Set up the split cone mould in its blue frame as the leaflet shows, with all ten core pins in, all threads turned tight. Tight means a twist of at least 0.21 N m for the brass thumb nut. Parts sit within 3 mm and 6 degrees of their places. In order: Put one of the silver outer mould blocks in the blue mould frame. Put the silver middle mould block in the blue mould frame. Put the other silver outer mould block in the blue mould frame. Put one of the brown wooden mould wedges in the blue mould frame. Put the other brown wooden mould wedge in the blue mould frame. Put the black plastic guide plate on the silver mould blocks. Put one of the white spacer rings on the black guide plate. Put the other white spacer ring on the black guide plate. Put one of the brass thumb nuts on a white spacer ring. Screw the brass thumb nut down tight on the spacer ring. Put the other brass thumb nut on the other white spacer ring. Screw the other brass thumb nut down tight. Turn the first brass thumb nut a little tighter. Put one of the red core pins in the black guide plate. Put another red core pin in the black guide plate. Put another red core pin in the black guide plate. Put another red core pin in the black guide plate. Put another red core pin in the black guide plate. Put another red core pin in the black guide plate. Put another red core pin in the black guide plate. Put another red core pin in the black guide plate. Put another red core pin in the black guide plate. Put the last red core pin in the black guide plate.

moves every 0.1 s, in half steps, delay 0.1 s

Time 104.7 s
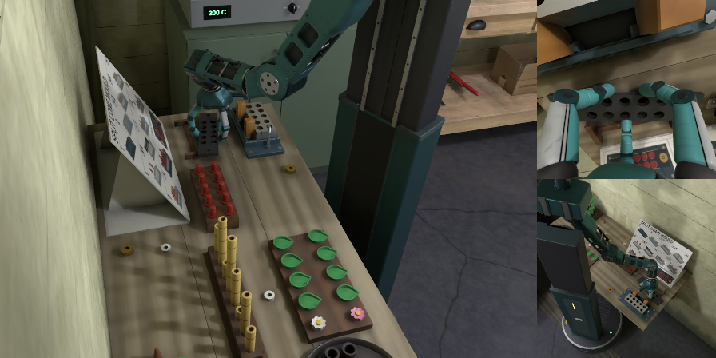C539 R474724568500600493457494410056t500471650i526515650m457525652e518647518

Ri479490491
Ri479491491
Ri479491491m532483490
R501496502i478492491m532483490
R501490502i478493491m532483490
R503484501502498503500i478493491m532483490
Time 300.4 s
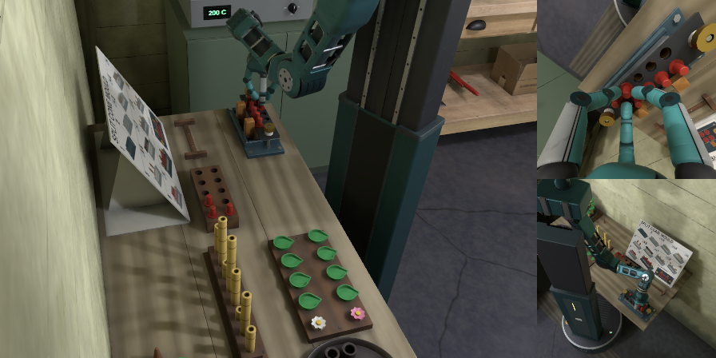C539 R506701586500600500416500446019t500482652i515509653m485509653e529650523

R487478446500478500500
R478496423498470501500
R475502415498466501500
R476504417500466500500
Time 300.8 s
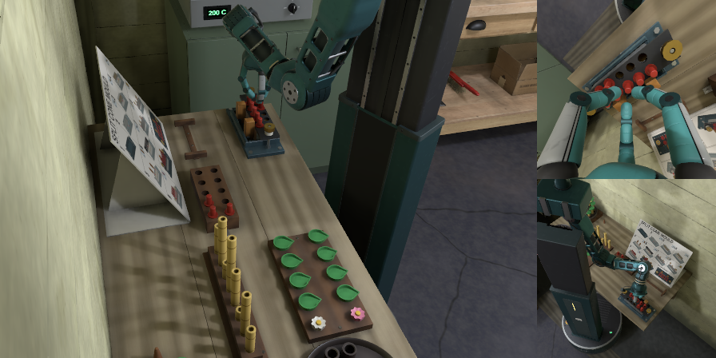C539 R502697573500600500427500432020t500482652i515509653m484509653e533654511

R477506418500466500500
R479506420498464501500
R479504420497464499500
R477504418498466501500
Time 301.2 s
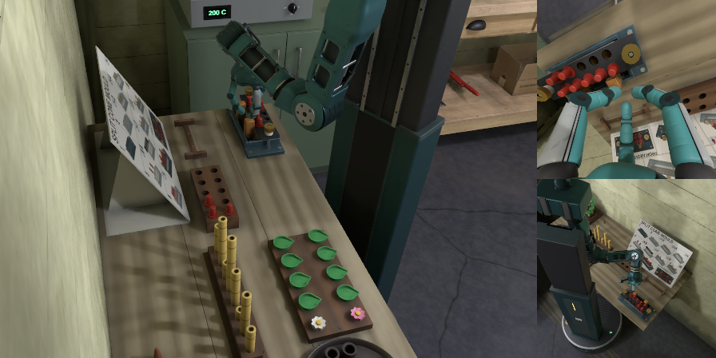C539 R497697554500600501448501415020t500482652i515509653m484509653e540657500

R476504419498466501500
R476504419498464501500
R477504418498464501500
R479504420498466501500
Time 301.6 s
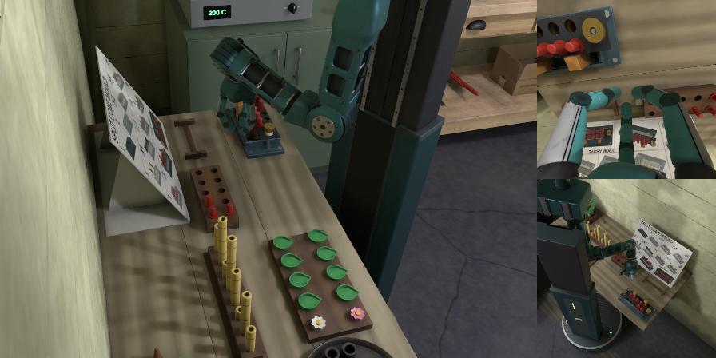C539 R491698536501600501473501404020t500482652i515509653m484509653e547657494

R479504420498466501500
R476504419498466501500
R477504418497464499500
R477504418497464499500
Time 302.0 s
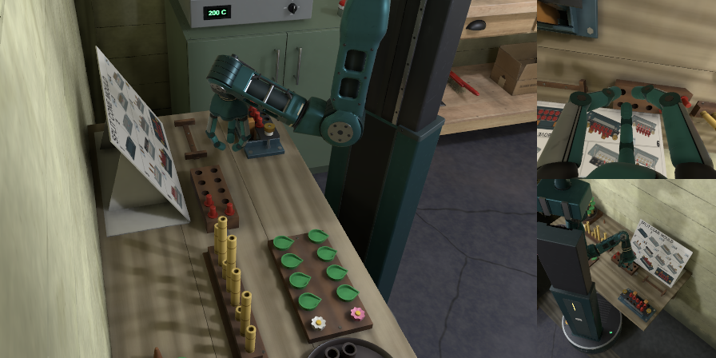C539 R486698517500600501499501400020t500482652i515509653m484509653e551658493

R476504419498466501500
R477504421498466501500
R477504421498468501500
R478508426498474501500
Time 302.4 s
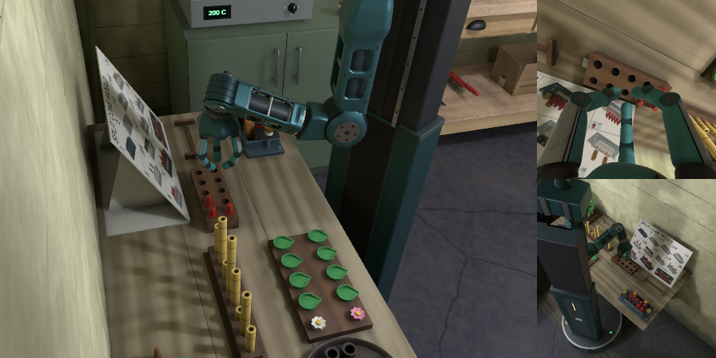C539 R481699499500600501526501403020t500482652i515509653m484509653e549658493

R485520447497482499500
R493534473497488499500
R499542491
R500544500
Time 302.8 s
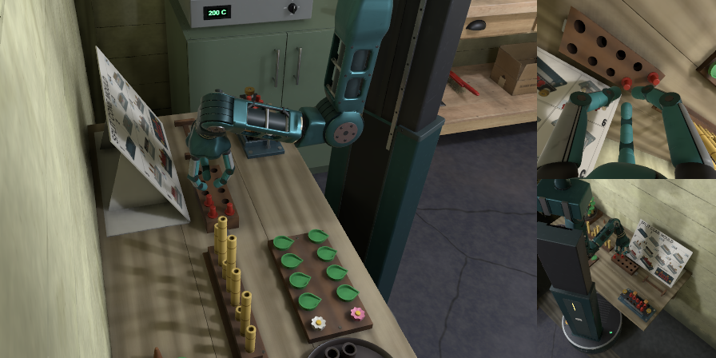C539 R477704489500600501538500407020t500482652i515509653m484509653e548658492

R502538503
R502530503
R501520502
R501512502
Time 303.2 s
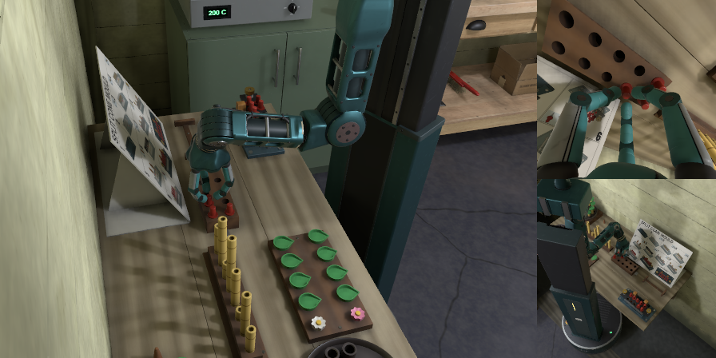C539 R477711489500600500538500407020t500482652i515509653m484509653e549658493

R502506503
hold
hold
hold
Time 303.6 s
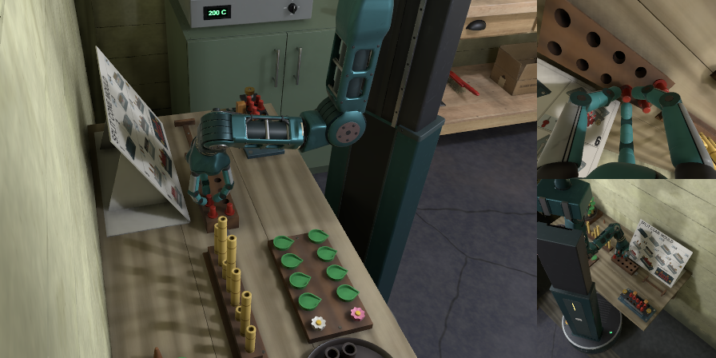C539 R477712489500600500537500407020t500482652i515509653m484509653e549658493

Rt500505500i496497500m505497500
hold
Rt500505500i495497500m505497500
Rt500505500i495497500m505497500
Rt500502499i497499498m503498498
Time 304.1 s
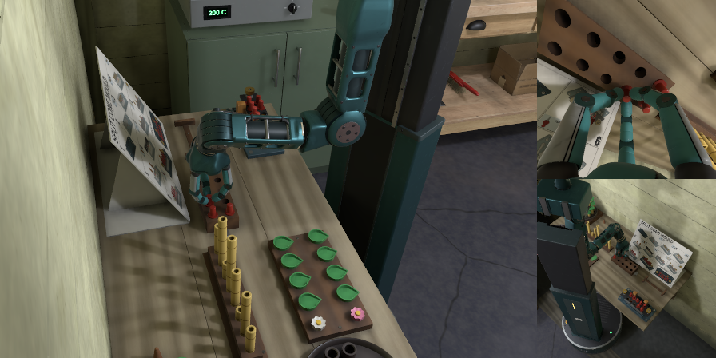C539 R477712489500600500538500407011t500486653i512507653m488507653e549658493

Rt500505497i493496496m507496496
Rt500508495i490494493m511494493
Rt500509495i489494493m511493493
R503492501t500508496
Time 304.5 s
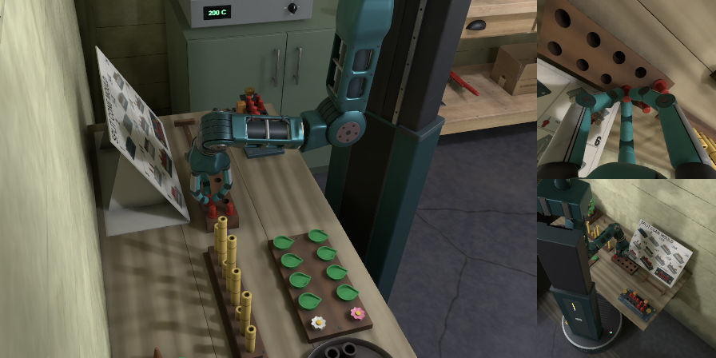C539 R477712489500600500538500407009t500487652i511506652m489506652e549658493

R503472501
R502448503500502500500
R502426506500504500500
R509424523500510500500
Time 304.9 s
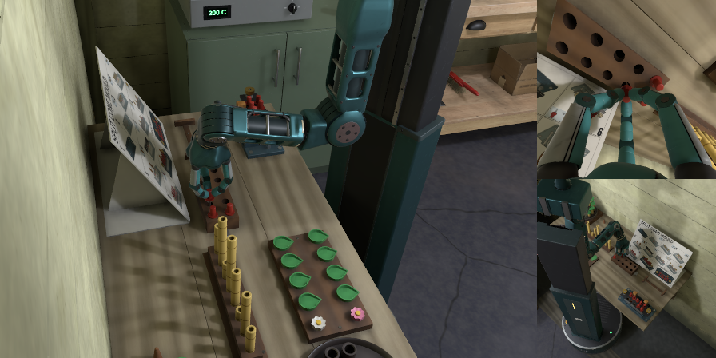C539 R478704489500600500537500407009t500488652i511506652m489506652e548658492

R518440553500522500500
R525462575500530500500
R530482586500534500500
R531494590500536500500
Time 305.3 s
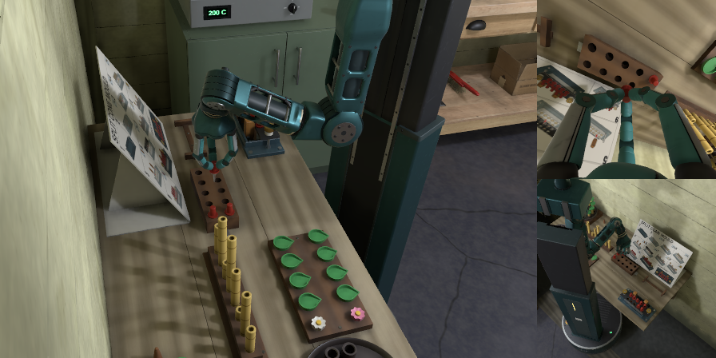C539 R482692501500600500520500402009t500488652i511506652m489506652e549658493

R531498590502538499500
R530498589502536499500
R530496589502536499500
R529496592502536499500
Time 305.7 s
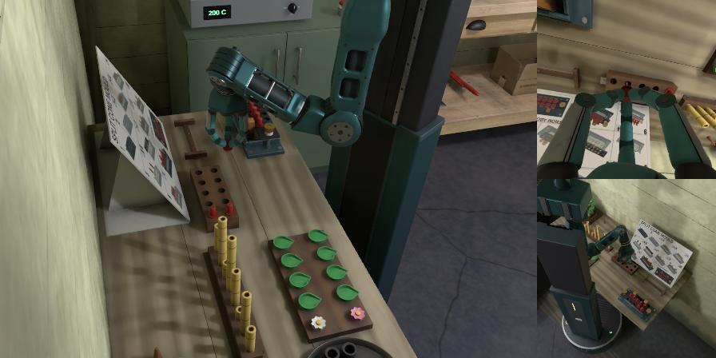C539 R488691520500600500492500400008t500488652i511506652m489506652e548658493

R529498592502538499500
R529496592500538500500
R531496590500536500500
R531496590502536499500
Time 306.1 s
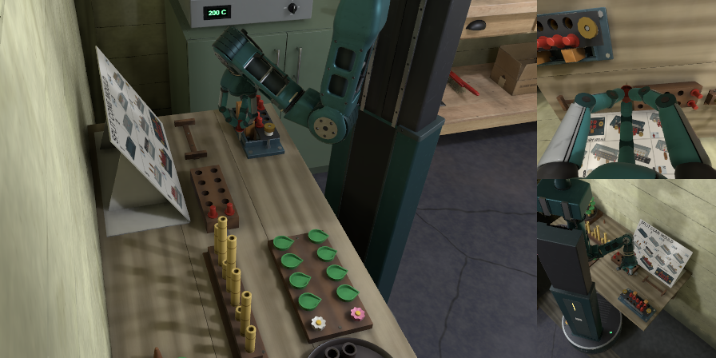C539 R495689540500600499464499407008t500488652i511506652m489506652e543657497

R529498592502536499500
R528496590502536499500
R530496589502536499500
R531496590502536499500
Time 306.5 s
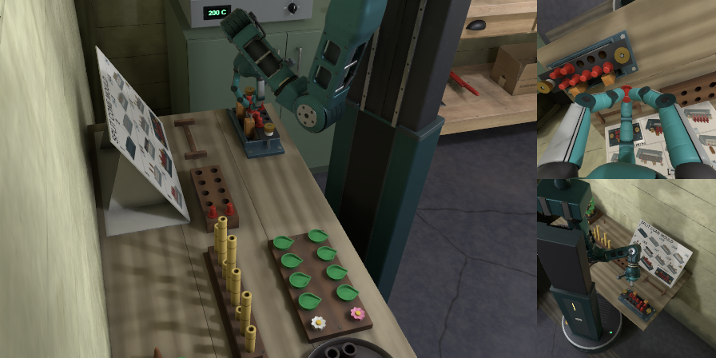C539 R501688559500600499440499420008t500488652i511506652m489506652e536655507

R531498590502536499500
R527508581502530499500
R521528558502522499500
R514540534503514501500
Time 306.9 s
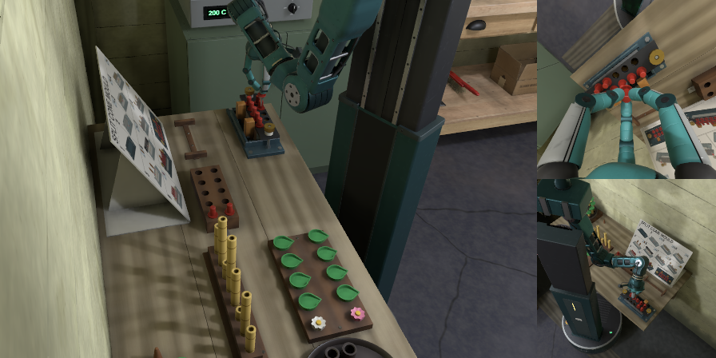C539 R507689577500600499422500437008t500488652i511506652m489506652e532652518

R505538514
R499528503500502500500
hold
R501504502
